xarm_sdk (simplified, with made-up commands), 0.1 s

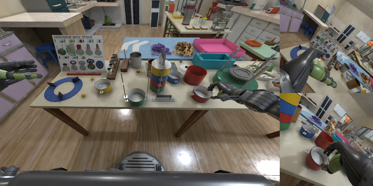R 465 -426 116, 34 -1 -94, 94 -5 34, 34, tips 15 22 125, 24 71 125, 6 71 125, -10 40 66, -21 39 60. L 369 377 348, 69 -65 -31, -68 -74 4, 96, tips 15 12 123, 21 -106 124, 4 -106 125, -13 -107 122, -28 -104 102. Base. Camera 97 1 542, 65 1 -76, 1 -100 0
right.set_servo_cartesian([465.3, -426.2, 115.8, 159.9, -0.6, 87.4])
right.set_gripper_position(304)
right.move_thumb(14.6, 22.1, 124.6)
right.move_index(23.8, 71.3, 125.3)
right.move_middle(5.8, 71.5, 125.3)
right.move_ring(-10.0, 39.8, 66.0)
right.move_little(-21.1, 39.3, 59.6)
left.set_servo_cartesian([369.1, 377.4, 347.7, 173.4, -71.5, -36.3])
left.set_gripper_position(850)
left.move_thumb(15.0, 12.0, 123.1)
left.move_index(21.1, -105.6, 124.2)
left.move_middle(3.9, -106.2, 125.3)
left.move_ring(-12.6, -106.9, 121.5)
left.move_little(-28.2, -104.4, 102.2)
base.move(0.0, 0.0, 0.0)

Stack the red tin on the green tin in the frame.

right.set_servo_cartesian([466.2, -426.5, 88.1, 159.9, -0.6, 87.4])
right.set_gripper_position(302)
right.move_thumb(14.7, 22.1, 124.6)
right.move_ring(-10.0, 39.7, 65.9)
right.move_little(-20.7, 39.4, 59.7)
left.set_servo_cartesian([369.2, 377.3, 347.8, 173.4, -71.5, -36.3])
